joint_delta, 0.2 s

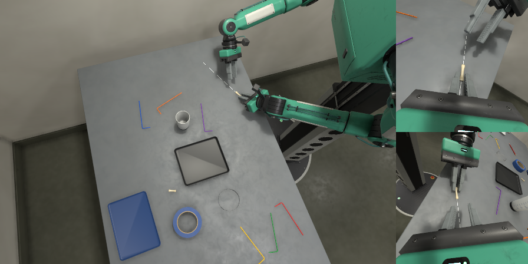R joints -1 28 -27 95 73 -77 51, 371 -130 69, -20 71 -68, 61 63 48, 30. L joints -30 -7 -22 97 17 -30 134, 315 -54 16, 53 -52 -67, -70 -71 0, 11. Torso joints 930. Base. Camera 520 510 1029, -1 -34 -94, -100 -6 3

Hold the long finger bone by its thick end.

R499494496496495505499500 L493494502519492485501496 B500500500
